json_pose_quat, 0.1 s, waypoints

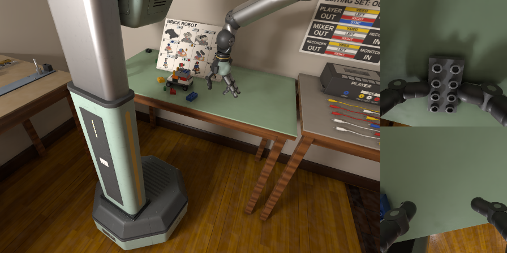R 342 -243 815, 0 0 -100, -1 -100 0, 60, tips 0 -39 145, 23 99 132, 0 38 146, -23 103 129. L 204 344 739, 1 0 -100, 47 -88 0, 26, tips 0 23 128, 23 -94 136, 0 -20 129, -23 -100 131. Base. Camera -510 -574 1299, 68 37 -63, 52 -85 7
{"right": {"position": [0.342, -0.243, 0.815], "rotation": [0.000, -1.000, 0.007, -0.002], "gripper": 0.060, "thumb": [0.000, -0.039, 0.145], "index": [0.023, 0.099, 0.132], "middle": [0.000, 0.038, 0.146], "ring": [-0.023, 0.103, 0.129]}, "left": {"position": [0.204, 0.344, 0.739], "rotation": [0.000, 0.971, 0.241, 0.004], "gripper": 0.026, "thumb": [0.000, 0.023, 0.128], "index": [0.023, -0.094, 0.136], "middle": [0.000, -0.020, 0.129], "ring": [-0.023, -0.100, 0.131]}, "base": [0.000, 0.000, 0.000]}

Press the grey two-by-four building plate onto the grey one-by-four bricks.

{"right": {"position": [0.342, -0.244, 0.815], "rotation": [0.001, -1.000, 0.007, -0.002], "thumb": [0.000, -0.040, 0.145], "index": [0.023, 0.103, 0.129], "ring": [-0.023, 0.102, 0.130]}, "left": {"position": [0.205, 0.344, 0.738], "rotation": [-0.002, 0.970, 0.242, 0.005], "gripper": 0.011, "thumb": [0.000, 0.008, 0.122], "index": [0.023, -0.090, 0.139], "middle": [0.000, 0.002, 0.118], "ring": [-0.023, -0.095, 0.136]}}
